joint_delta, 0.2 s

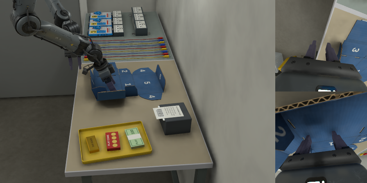R joints -18 -7 -27 70 25 -33 1, 287 -55 22, 37 2 -93, -6 100 0, 70. L joints -23 26 -51 93 5 -59 -36, 100 127 45, 0 0 -100, 100 6 0, 34. Torso joints 701. Base. Camera 254 -1438 913, 9 83 -56, 99 -11 0

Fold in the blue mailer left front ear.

R504500504481491514508500 L517481545474447502501500 T499 B500500500
